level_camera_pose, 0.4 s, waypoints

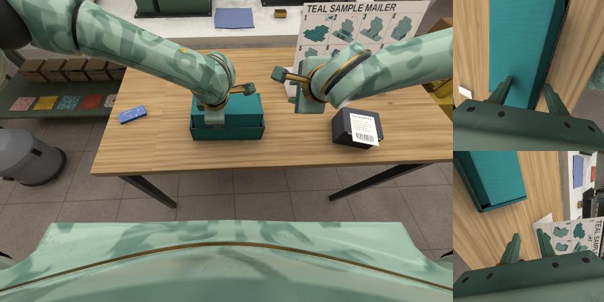R 183 331 358, -1 74 67, 0 -67 74, 34. L -29 414 345, 0 93 36, -1 36 -93, 64. Base. Head 0 62. Camera 1378, 0 88 47, 100 0 0
R546583340499574567500433574034 L493603336500593536499536407064 B500500500 E500500

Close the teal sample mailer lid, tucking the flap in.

L493608334501600501499501400064 E499500
